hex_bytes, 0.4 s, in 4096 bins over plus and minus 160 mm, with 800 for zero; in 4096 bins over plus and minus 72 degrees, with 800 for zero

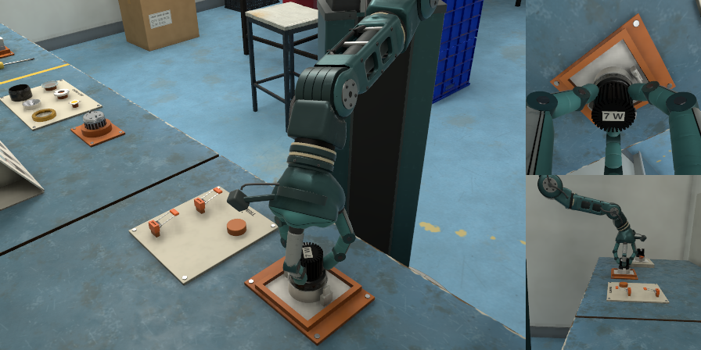R 37 494 531, 0 100 0, 42 0 91, 39, tips 0 -28 152, 24 14 152, -24 14 152. Base. Camera 555, -3 54 84, 100 5 0

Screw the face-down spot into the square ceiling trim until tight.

8078047E08018007B1B538007578378C687D85273287B851800800800
